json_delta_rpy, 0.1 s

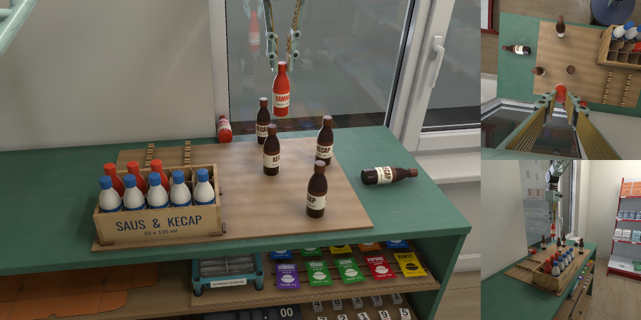R 894 -456 296, 2 -1 -100, 0 100 -1, 24. Base. Camera -77 -256 647, 83 -7 -55, -10 -99 -2

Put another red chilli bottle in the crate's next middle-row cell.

{"arm": {"position": {"x": -17.1, "y": 20.4, "z": 12.0}, "grip": 0.00}}
